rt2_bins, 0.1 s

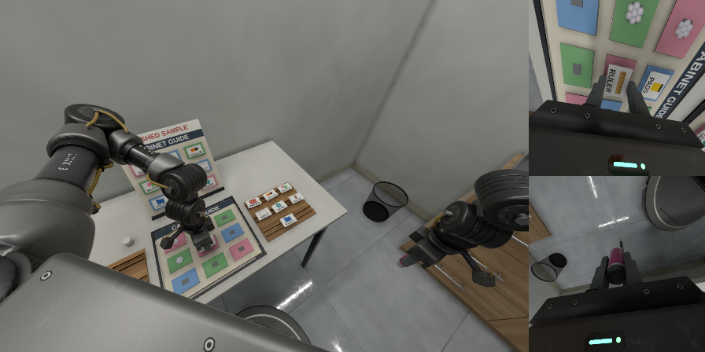R 409 -329 105, 0 0 -100, -71 71 0, 25. L 313 286 36, 0 0 -100, 67 74 0, 37. Base. Head 16 47. Camera 126 23 637, 66 19 -73, 28 -96 0

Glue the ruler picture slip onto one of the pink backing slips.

0 128 128 128 128 128 128 255 128 128 128 128 128 128 178 128 128 128 128 128
